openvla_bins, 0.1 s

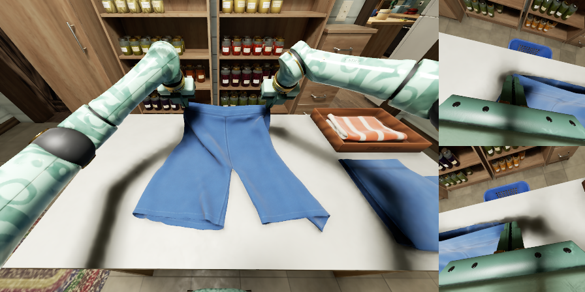R 196 -163 572, 0 22 98, 100 1 0, 3. L -134 -167 571, 2 22 97, 100 0 -2, 3. Base. Head 0 46. Camera 432, 0 -70 -72

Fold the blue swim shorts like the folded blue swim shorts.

128 127 121 131 128 128 3 127 127 121 131 127 128 0 128 128 128 128 128
